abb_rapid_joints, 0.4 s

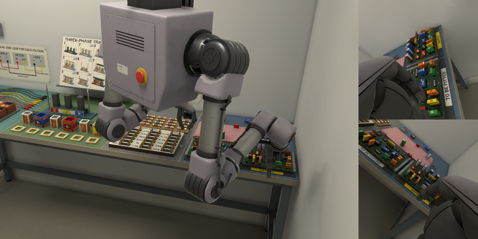R joints -14 2 128 22 -82 -31, 370 -215 158, 1 0 -100, 81 58 1, 71, tips 15 -12 123, 26 105 125, 5 43 74, -11 40 66, -27 38 59. L joints -13 1 128 21 -83 -31, 371 214 157, 0 0 -100, -82 57 0, 13, tips 15 -33 124, 22 -61 125, 5 -61 125, -11 -40 66, -27 -37 59. Torso joints 608. Base. Camera -642 -753 844, 64 64 -42, 72 -70 3
T_ROB_R: MoveAbsJ [-13.9,1.9,128.0,22.1,-82.1,-31.3], vmax, fine, tool0;
T_ROB_R: g_MoveTo 71.4;
T_ROB_R: Set_thumb [14.8,-12.2,122.8];
T_ROB_R: Set_index [25.9,105.0,124.5];
T_ROB_R: Set_middle [5.0,43.4,74.0];
T_ROB_R: Set_ring [-11.3,39.7,66.0];
T_ROB_R: Set_little [-27.1,37.9,59.2];
T_ROB_L: MoveAbsJ [-13.4,1.4,127.7,21.1,-82.6,-31.1], vmax, fine, tool0;
T_ROB_L: g_MoveTo 12.9;
T_ROB_L: Set_thumb [15.1,-33.0,124.3];
T_ROB_L: Set_index [21.7,-61.1,125.0];
T_ROB_L: Set_middle [5.0,-60.7,125.3];
T_ROB_L: Set_ring [-11.3,-40.2,66.1];
T_ROB_L: Set_little [-27.0,-37.4,59.2];
Set_torso [607.5];
Set_base [0.0,0.0,0.0];

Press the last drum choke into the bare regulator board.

T_ROB_R: MoveAbsJ [-14.0,1.8,128.1,22.0,-82.1,-31.3], vmax, fine, tool0;
T_ROB_R: Set_thumb [14.9,-11.7,123.1];
T_ROB_R: Set_index [25.3,105.2,124.9];
T_ROB_R: Set_middle [5.0,43.3,73.9];
T_ROB_R: Set_ring [-11.3,39.7,66.1];
T_ROB_R: Set_little [-27.4,37.9,58.9];
T_ROB_L: MoveAbsJ [-13.5,1.4,127.7,21.1,-82.7,-31.1], vmax, fine, tool0;
T_ROB_L: Set_thumb [14.9,-32.3,124.5];
T_ROB_L: Set_index [21.8,-61.1,125.0];
T_ROB_L: Set_middle [5.0,-61.1,125.3];
T_ROB_L: Set_ring [-11.4,-40.3,65.9];
T_ROB_L: Set_little [-27.4,-37.2,58.4];
Set_base [60.7,97.9,9.7];
